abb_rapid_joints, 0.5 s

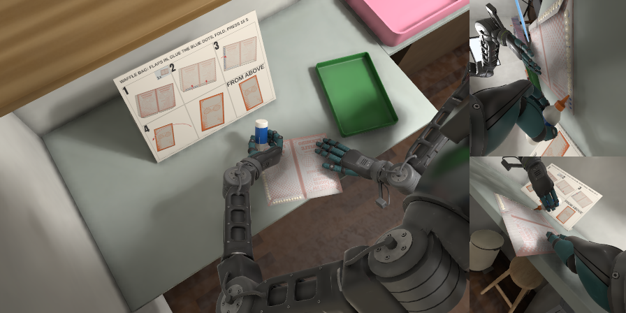R joints 7 34 -94 100 -48 -75 108, 214 -74 843, 23 0 -97, 97 4 23, 30, tips 55 104 74, 27 144 96, 4 154 101, -18 145 97. L joints 28 39 -74 83 -49 30 -3, 442 34 930, 67 -60 -44, 71 69 15, 29, tips 14 -20 124, 20 -64 125, 4 -65 125, -12 -63 121. Torso joints 671. Base. Camera 195 457 2070, 23 -27 -94, -76 -65 0
T_ROB_R: MoveAbsJ [7.1,33.5,-94.2,100.2,-47.5,-75.0,107.8], vmax, fine, tool0;
T_ROB_R: g_MoveTo 30.0;
T_ROB_R: Set_thumb [55.3,103.9,74.3];
T_ROB_R: Set_index [26.7,144.0,96.3];
T_ROB_R: Set_middle [4.3,153.8,101.5];
T_ROB_R: Set_ring [-17.6,144.9,97.3];
T_ROB_L: MoveAbsJ [28.5,38.9,-73.8,83.2,-49.3,29.9,-3.1], vmax, fine, tool0;
T_ROB_L: g_MoveTo 29.1;
T_ROB_L: Set_thumb [13.8,-20.0,124.3];
T_ROB_L: Set_index [20.5,-63.7,125.1];
T_ROB_L: Set_middle [4.1,-64.6,125.2];
T_ROB_L: Set_ring [-12.0,-63.5,120.7];
Set_torso [670.7];
Set_base [0.0,0.0,0.0];

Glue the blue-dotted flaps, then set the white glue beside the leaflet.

T_ROB_R: MoveAbsJ [7.1,33.7,-94.0,100.2,-45.4,-74.0,107.1], vmax, fine, tool0;
T_ROB_R: g_MoveTo 15.0;
T_ROB_R: Set_thumb [55.4,103.9,74.3];
T_ROB_R: Set_index [26.5,143.8,95.9];
T_ROB_R: Set_middle [5.3,136.4,117.4];
T_ROB_R: Set_ring [-17.7,145.4,96.8];
T_ROB_L: MoveAbsJ [32.5,33.5,-74.8,77.4,-50.1,30.9,-0.6], vmax, fine, tool0;
T_ROB_L: g_MoveTo 14.1;
T_ROB_L: Set_thumb [13.8,-32.0,122.3];
T_ROB_L: Set_index [21.0,-58.8,123.6];
T_ROB_L: Set_middle [4.2,-61.6,124.2];
T_ROB_L: Set_ring [-11.7,-60.8,119.8];
